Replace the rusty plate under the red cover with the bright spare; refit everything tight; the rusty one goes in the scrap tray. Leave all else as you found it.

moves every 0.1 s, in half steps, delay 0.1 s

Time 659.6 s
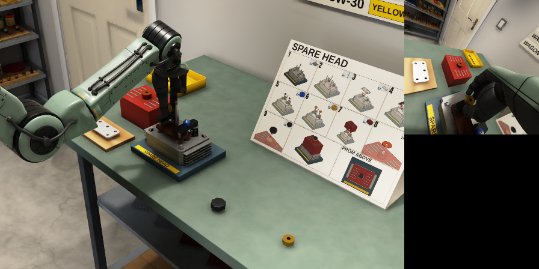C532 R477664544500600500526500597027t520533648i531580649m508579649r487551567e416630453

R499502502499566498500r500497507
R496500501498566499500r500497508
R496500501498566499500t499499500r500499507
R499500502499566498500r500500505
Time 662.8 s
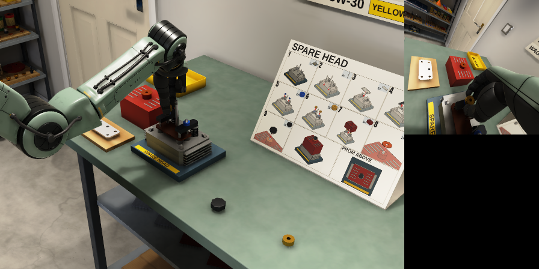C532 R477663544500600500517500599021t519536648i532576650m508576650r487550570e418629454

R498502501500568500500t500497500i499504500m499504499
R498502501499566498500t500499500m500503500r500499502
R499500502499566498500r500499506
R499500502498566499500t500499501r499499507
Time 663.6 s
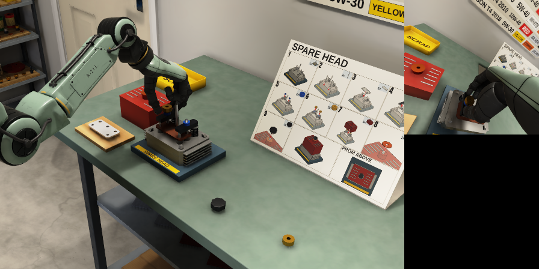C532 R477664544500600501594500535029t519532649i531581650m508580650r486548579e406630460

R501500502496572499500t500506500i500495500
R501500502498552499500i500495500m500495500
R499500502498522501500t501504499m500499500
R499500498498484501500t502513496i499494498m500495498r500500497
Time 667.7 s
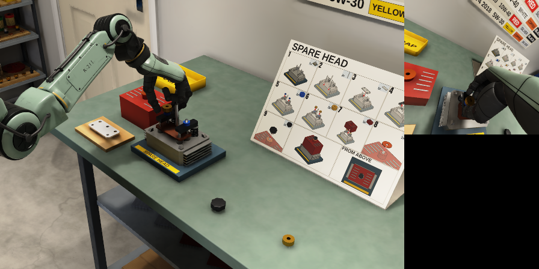C532 R477664544499600501598500518027t520533649i531579650m508579650r487548579e406628464

R501498502498544499500t500501500i500498500m500499500
R500500500498512501500t500505499i499497499m500498499
R499500498498472501500t501514496i498493497m500494497r500500497
R499498496498440501500t501516495i498492497m499492497r500500496
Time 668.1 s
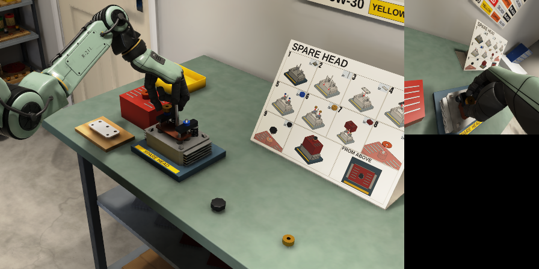C532 R477664545500600500600500496019t520537648i531575650m508577650r487548579e406626466

R501498496500430500500t501515495i499492497
R501498498502430499500t500517494i499490497m499492496r500500497
R501498498502430499500t500519493i499489496m500491496r500500497
R503498497500432500500t500520493m500490496r500500497
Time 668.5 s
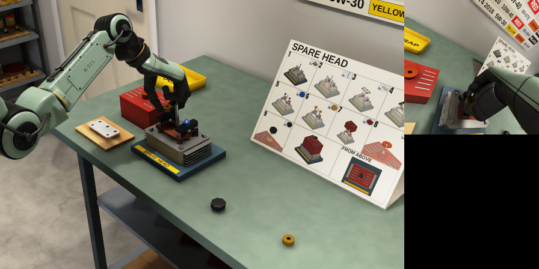C532 R477664544500600499589500546016t521539648i531574649m507575649r487548575e407631457

R503498497500432500500t500521493i498488497r500501497
R503496497502434501500i498489497m500490496r500501497
R503498497502434501500
R504498499501432502500t500519493r500501497
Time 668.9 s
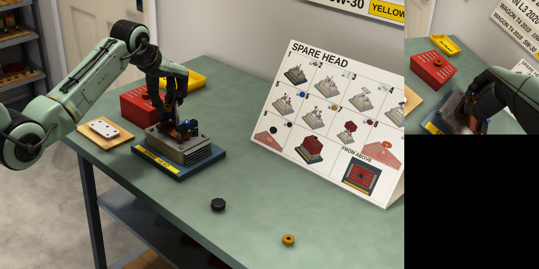C532 R477664544500600500554500584015t521540648i531573650m508575649r487549571e413631453

R504498499501432502500t499517494i498491497m500491497
R504498499502432501500t499516495i498492497m500492497r500501498
R504498499502430499500t499515495r500502499
R504498499500428500500t499514496i498493498m500493498
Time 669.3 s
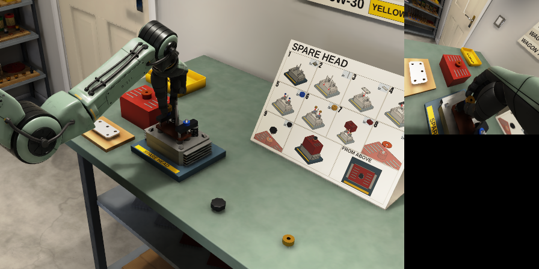C532 R477664544500600500505500600016t520539648i531573649m508575649r487550568e422625455

R504498499501446502500t500507498i499496499m500497499r500501500
R504498499501476502500t501500500i500499500m500499500r500499501
R502498499500514500500t500499500i501500500m500501500
R502498499500548500500i500500499
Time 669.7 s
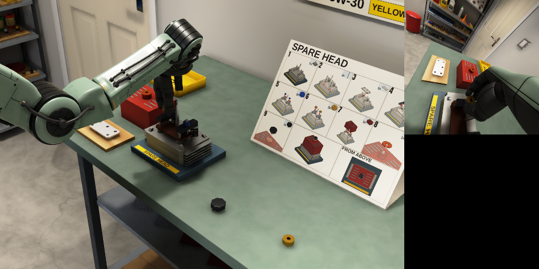C532 R477664544500600500476500597018t521538648i531574650m508576650r487551568e427621457

R500498500500566500500t499500500i500501500m500501500
R500500500500572500500t500499500i499501500m500502500
R498500501500570500500t500497500i499503500m500504500
R498500501500568500500t500497499m500503499
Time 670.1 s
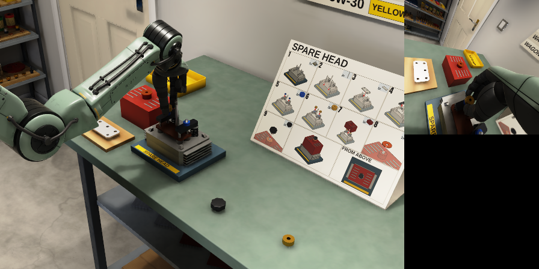C532 R477663544500600500525500597022t520536648i532576650m508577650r487551569e416629453

R498502501500566500500m500501499
R498502501499566498500t500499500i500502500m500501500r500498504
R498500501498566499500t500499501i500502500r500498507
R497500503498568499500t499499501r500498508
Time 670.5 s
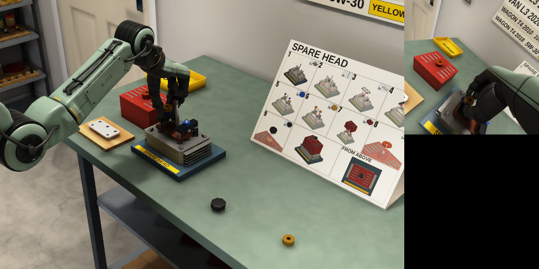C532 R477663544500600501570500571027t520533648i531579650m508580649r487549571e409632454

R499500502498568499500r500500507
R499500502498568501500r500500505
R499500502498570501500t500503500i500497500m500497500
R498502501498574499500t500505500i500496500m500496500
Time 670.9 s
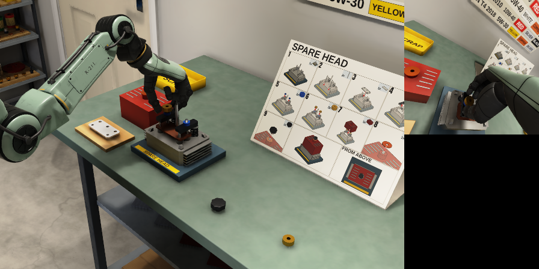C532 R477663544499600501596500526028t519532649i531580650m508580649r487549579e406629462

R499500502498560499500
R499500502498530501500t500503500i500496500m500496500
R500500500498494501500t500504499i499498500m500498500r500500499
R499500498498458501500t501513496i499495498m500495498r500500497
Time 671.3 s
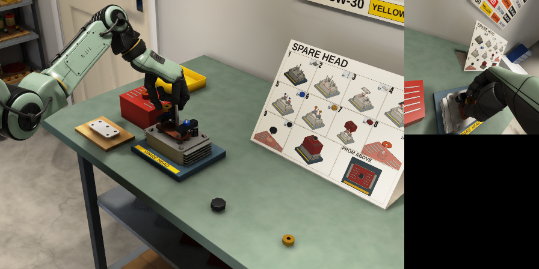C532 R477663545500600501600500493020t519536649i531575650m508576650r487548580e407625467

R499500496498436501500t502517495i499494498m500494497r500500496
R501500496500428500500t501516495i499493498m500493497
R501500498500428500500t500518494i499491497m500492497r500500497
R501500498500430500500t500520493i498490497m500491496r500500497
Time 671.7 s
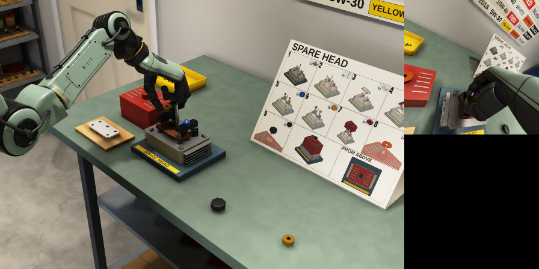C532 R477664544500600499592500539016t521539648i531575649m508575649r487548576e407631458

R501500498502430501500t500520493r500500497
R504498499502430501500t500521493i498489497m499489496r500501497
R504498499500432500500r500501497
R504498499500434500500
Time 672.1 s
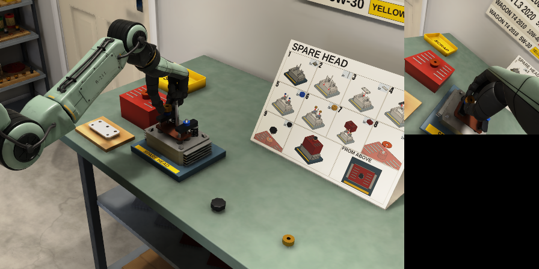C532 R477663544500600499559500580016t521539648i530575649m508574649r487549572e412631453

R504500499501432502500m500491496r500501497
R504500499502430501500t500519494i499490497m500492497r500501497
R504498499501430502500t499518494i499491497
R504500499501430502500t499517494m500493497r500501498
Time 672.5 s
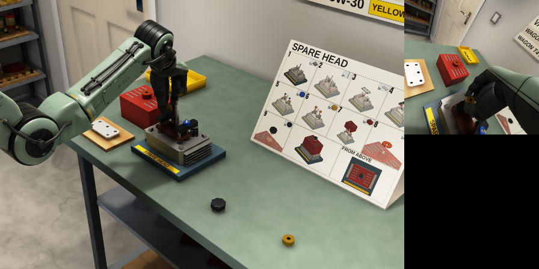C532 R477663544501600500511500599016t521539648i531574650m508574649r487550569e421626455

R504500499501434502500t499512497i499494498m500495498r500501499
R502498499501460502500t500503499i500498499m500498499r500500501
R502498499501494502500t500499500i500501500m499500500
R500500500500532500500m500501500
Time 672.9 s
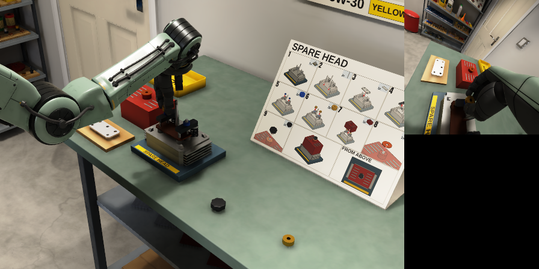C532 R477663544500600500475500597017t521538648i531575649m508575649r487551568e428620458

R500500500500560500500i499501500
R498500499500570500500t500499500m500501500
R498500501500570500500t501497500i500503500m500503500
R498500501500568500500i500503500m500503500
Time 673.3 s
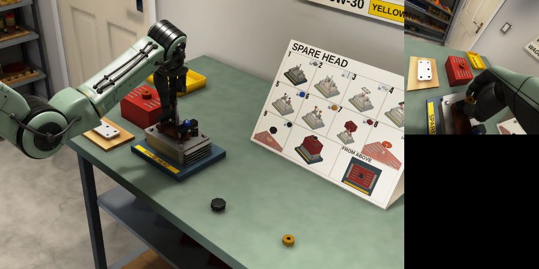C532 R477663544500600500519500598021t520537648i531577650m507577649r487551569e418629454

R498500501499566498500
R498502501499566498500t499498500r500499503
R499500502499566498500r500499506
R499500502498568501500t499498500r500499507
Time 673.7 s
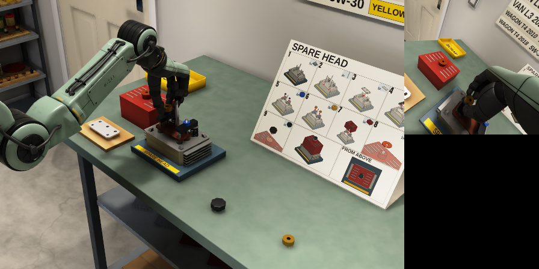C532 R477663544500600501565500576027t521534648i531580650m508579650r487550570e410632454

R499500502498568501500m501501500r500499507
R499500502498568499500r500499505
R499502502498570499500t499501500i500499500m500499500r500499504
R497502503498572499500t499504500i500496500m500496500
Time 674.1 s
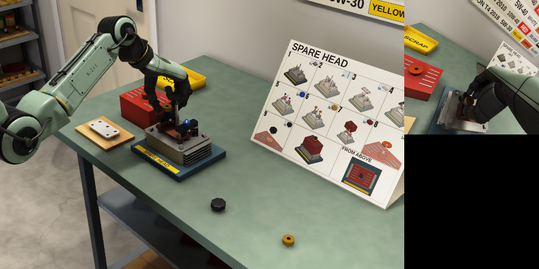C532 R477663544500600501595500533029t520532648i531580650m508580650r487549578e406629461

R497500503498570501500
R499500502498546501500i500496500m500496500
R500500500t500503500i500497500m500497500
R499500498498502501500t501506499i500497499m500497499r500500499
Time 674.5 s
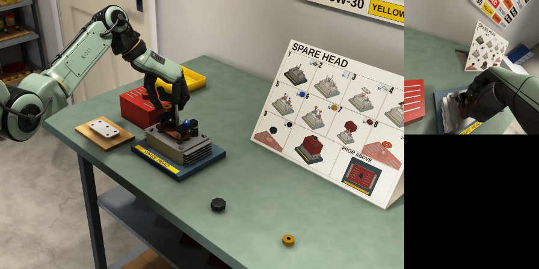C532 R477663545500600501600500492021t519536648i531576650m508576650r487548580e407624468

Rt502514496i499494498m500494497r500500496
Rt502516495i499494498m499493497
Rt501517495i499492498m499491497r500500496
R500498500500498500500i499491498r500500497
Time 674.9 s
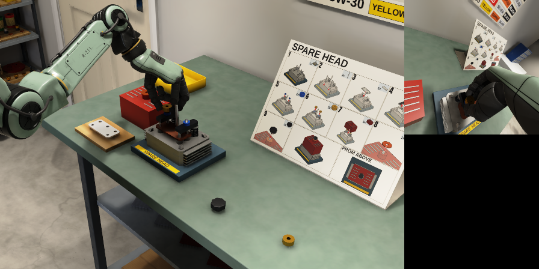C532 R477664545500600500600500492017t520538648i531574649m508575649r487548576e407624468

R502498499500472500500t501517495r500500497
R501498498500442500500m500491497r500500497
R499500498500430500500r500501497
R499500498500430500500i498492497r500501497
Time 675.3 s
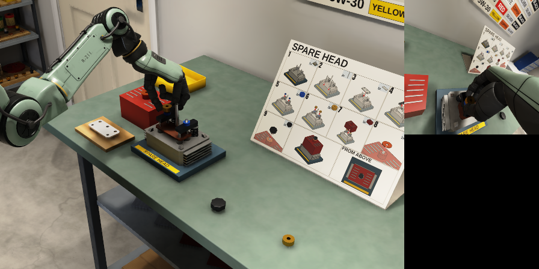C532 R477663544500600500598500520016t520538648i531573650m507574650r487548573e406629461

R501500498500432500500t501515496i498493498m500493497r500501497
R501500498502432501500t500513496i498494498m500494497r500501497
R501500498502430501500t500512497m500495498
R501500498501430502500t499511497i499494498r500501498
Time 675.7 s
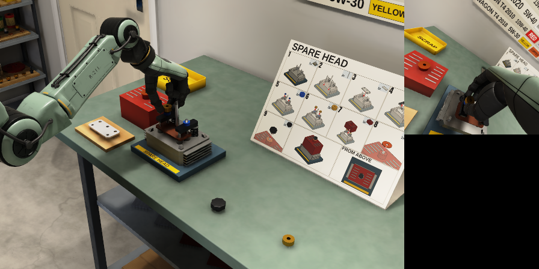C532 R477663544500600500574500567017t520538648i531574650m508574649r487550569e410632454

R501500498501430502500r500502499
R502500499501430502500
R502500499501432502500t499510497i499494498
R501500498501432502500
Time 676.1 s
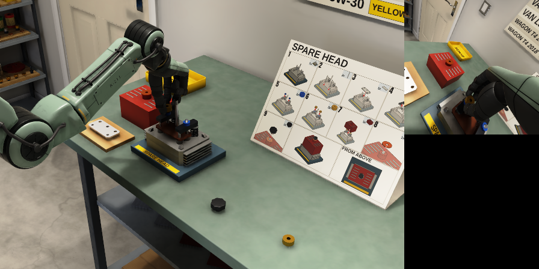C532 R477663544500600499529501596017t520538648i531574650m508574650r487552568e418628454

R501500498501430502500
R502500499501428502500m500495498
R502498499501448502500t499504499i500498499m500498499
Rt500501500i500501500m500501500
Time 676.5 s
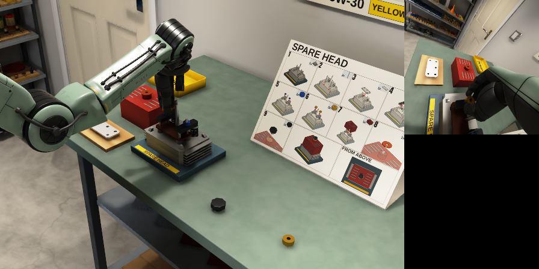C532 R477663544501600500478500598017t520538648i531574650m508574650r487552568e428620458

R501500498501518502500t500499500
R499500498500552500500i500501500m500501500
R498500499500568500500t500499500m500501500
R498500501500570500500t500498500i500501500m500502500
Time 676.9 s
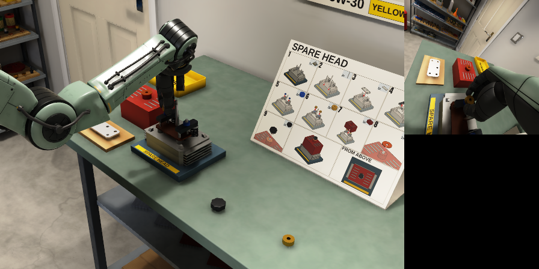C532 R477663544500600500499500600021t520536648i531577650m508576650r487552568e421626455

R498500501500570500500t500496500i499503500m500503500
R498502501500570500500t500497500
R498502501499568498500m500502500r500500501
R496500501498568499500t500499500i500501500r500498505
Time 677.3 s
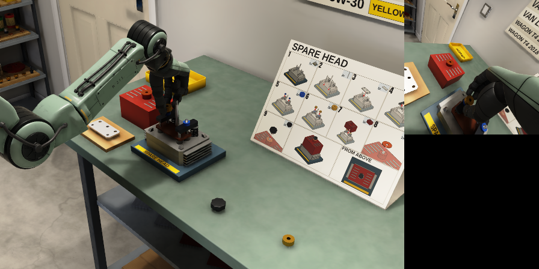C532 R477663544499600501551500586027t520533648i530579650m508579650r487552568e412632453

R496502501498568501500m500501500r500497508
R499502502499568498500r500497508
R499500502498568499500r500499506
R499500502498568501500i500499500m501499500r500499505
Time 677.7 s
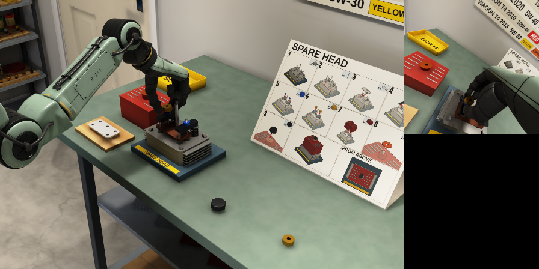C532 R477663544500600501587500548028t520533648i530580650m508580650r487549576e407631458

R499500502498572501500t499504500i500496500m501495500r500500503
R499502502496574499500i500495500
R499500502496554499500i500495500m500496500
R498500501498524501500t501500500i501500500m500499500
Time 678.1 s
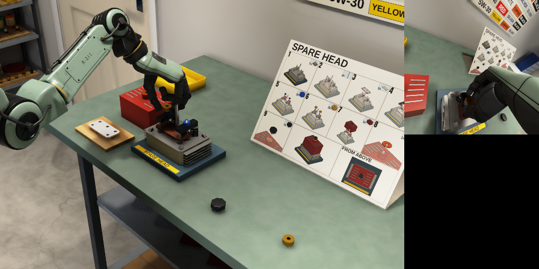C532 R477663545500600501600500497021t519535648i530576650m509576650r487548580e407625468

R499500498498486501500t501509498i500496499m499495498r500500498
R499500498498450501500t502518494i499492497m499491496r500500496
R499500498500432500500t502521493i498491497m499490495
R501500498500430500500t501522492i498491496m500489495r500500496
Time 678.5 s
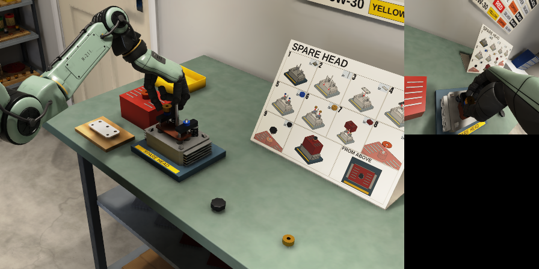C532 R477663545500600500599500516017t520538648i531574649m508575649r487549577e406629462

R501498498500430500500t501520493i498491497r500500497
R501498498502430499500t500520493r500500497
R501498498502430501500r500501497
R501498498501430502500
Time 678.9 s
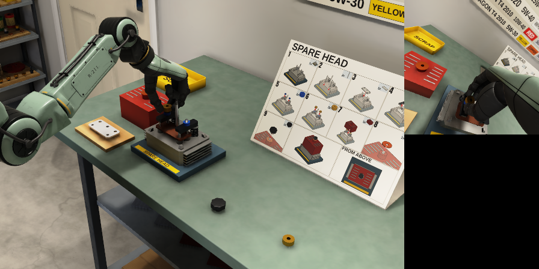C532 R477663544500600499577500564016t521539648i531574649m508575649r487549573e409632455

R502498499500430500500r500501497
R504498499502430499500
R504498499502430501500r500501497
R504498499501430502500
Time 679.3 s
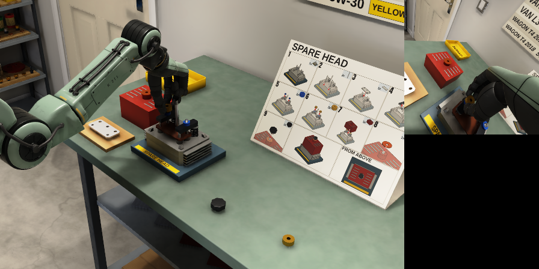C532 R477663544501600500533500594016t521539648i531574649m508575649r487550570e417629453

R504498499501430502500
R502498499501428502500t499520493r500501499
R502498499501442502500t499511497i499495499m500494498
R502498499501470502500t500501500i500499500m500499500r500500501
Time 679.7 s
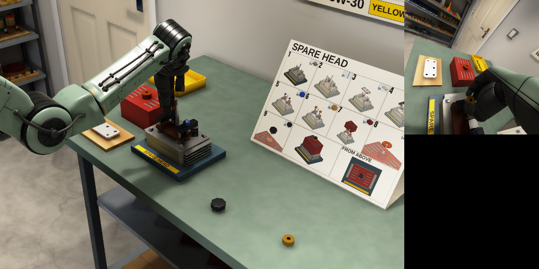C532 R477663544500600500481500598016t521539648i531574649m508575649r487551568e427620458

R502498499500504500500t500499500i500501500m500501500r500499501
R500498500500542500500
R500500500500566500500t500500499i500501499m500501499
R498500499500570500500t500500499i500501500
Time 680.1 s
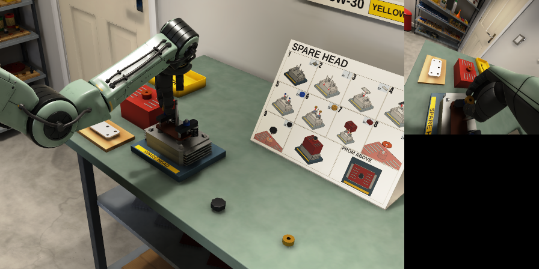C532 R478663544500600500495500600020t521537648i531576650m508576649r487550569e422625455

R498500501500570500500t500498500i500502500m500503500
R498500501500570500500t500497500i499502500
R498500501499568498500t500498500
R498502501499568498500t500499500m500501500r500499502
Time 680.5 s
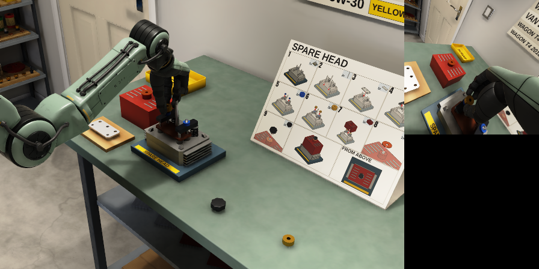C532 R477663544499600500548500588025t521535648i530578649m508579649r487550569e412631453

R499502502499568498500t499499500i500501500m500501500r500499506
R499500502498568499500t499498501r500499507
R499500502498568501500r500499507
R499500502498568501500i501501501r500499505
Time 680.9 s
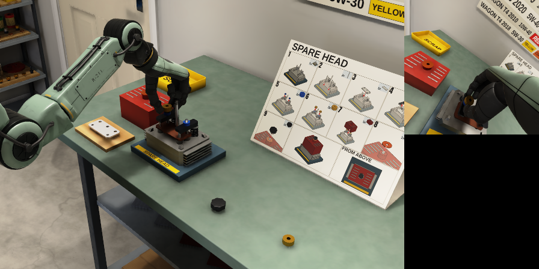C532 R477663544499600501585500552027t520533648i530579649m508580649r487549575e407631457

R499502502498570499500t500501501i501499501m500497501r500500504
R499502502498574499500t500504500i500497500m500496500
R499500502498564501500t500505500i500494500m500495500r500500501
R498498501498534501500t500502500i500498500m500499500
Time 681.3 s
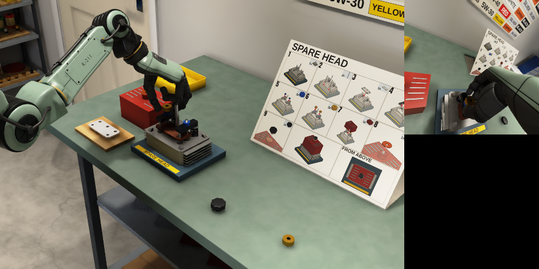C532 R477663545500600501600500500024t520534649i531578650m508577650r487549580e407625467

R500500500498498499500t500508498i499496499m500496499r500500498
R499500498498460501500t501517495i499493498m499492497r500500496
R499500496498436501500t501514496i499494498m500494497
R501498498500428500500r500500496
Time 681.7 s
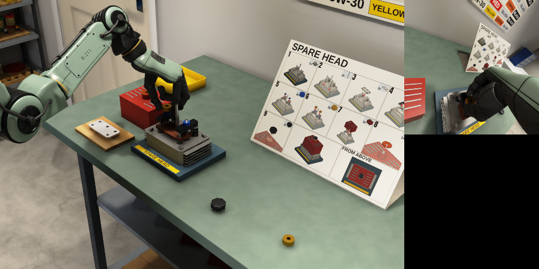C532 R477663545500600500599500511017t521538648i530575650m508575649r487549577e406628463

R501498498500428500500t500514496i499493498m500494497r500500497
R501500498500430500500t500517495i499492498m499492497r500500497
R501498498500430500500t500519494i499491497m499491497r500501497
R501498498502430501500t500521493i498490497m500490496r500501497
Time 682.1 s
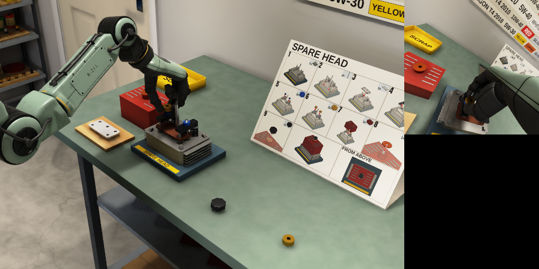C532 R477663544500600499579500561016t521539648i531574650m508574649r487549573e409632455

R503498497502430501500t500519493m500491496r500501497
R503498497501430502500t500519494m500490496r500501497
R504498499501430502500t500518494
R504498499502430501500t500517495i499490497r500501498
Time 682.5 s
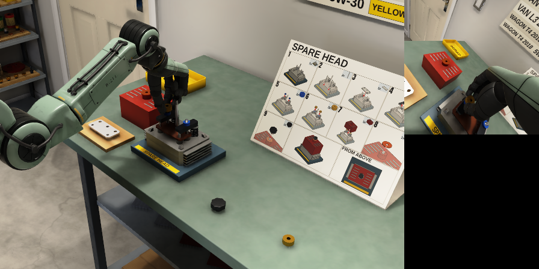C532 R477663544500600499537501593016t521539648i530574650m508574649r487550569e416629454

R504498499502430499500t499516495i499491497m500491497r500502498
R504498499500428500500t499515495m500492497
R504498499501434502500t499510497i499494498m500495498r500501500
R504498499501460502500t500503499i500498499m500498499r500499501
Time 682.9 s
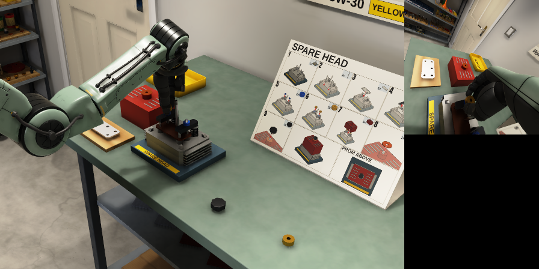C532 R477663544501600500485500599016t521539648i531574649m508574649r487552567e427621458

R502498499t501500500i500501500m499500500
Rt500499500m500501500
Ri499501500
Rt499499500m500501500
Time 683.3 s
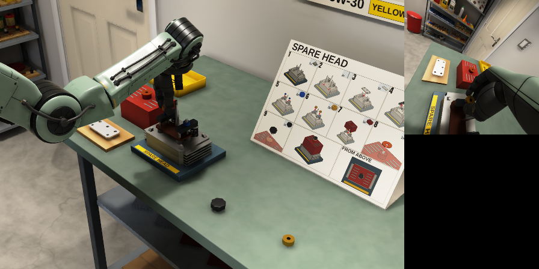C532 R477663544500600500474500596020t521537648i531576650m508576650r487551568e428619458

Rt499497500i500503500m500503500
Rt499496500i500504500m500504499
Rt500497500m500502500
R500500500500506500500t500498500i500501500m500501500r500498504
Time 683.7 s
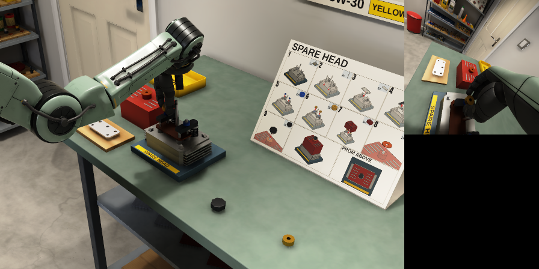C532 R478663544500600500474500597027t520534648i531580650m508579649r487551568e428619458

R500500500500534500500t499499500r500498507
R498500501500560500500t499499500m500501500r500497508
R496500499500570500500r500499507
R496500499500570500500r500500505
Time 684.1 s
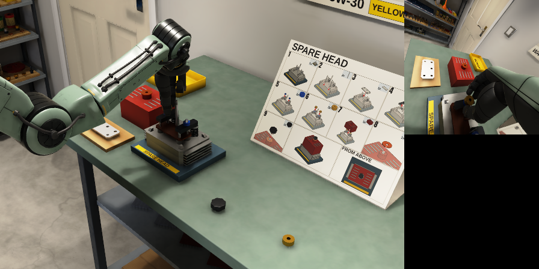C532 R478663544500600500512500599028t520533648i531580650m508580650r487548576e420627455

R498500501500570500500i500501500
R500502500499570498500
R498502501499568498500
R498500501499568498500
